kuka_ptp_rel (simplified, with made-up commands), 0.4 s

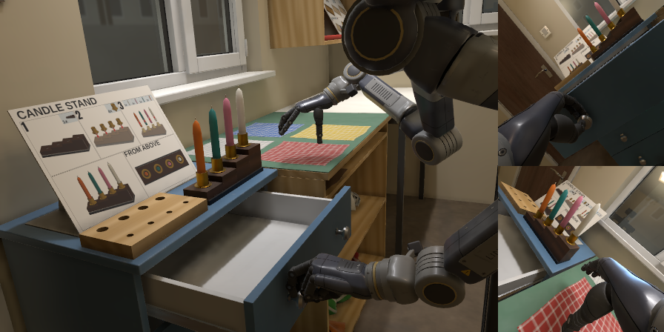R joints 90 24 -55 107 64 -82 -45, 437 -330 842, 27 14 -95, 84 45 31, 96, tips 15 -12 123, 21 106 124, 4 106 125, -13 107 122, -28 104 102. L joints -9 -62 -3 100 19 36 -15, 218 192 669, 58 0 -82, -82 -1 -58, 7, tips 15 -50 120, 24 -73 126, 6 -73 126, -10 -43 56, -22 -41 51. Torso joints 500. Base. Camera -28 791 1121, 48 -83 -29, -87 -48 -8

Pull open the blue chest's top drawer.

L: PTP_REL {A1 -0.13, A2 -1.40, A3 -0.43, A4 -0.60, A5 -0.30, A6 2.06, A7 0.31}
L: GRIP(0.0)
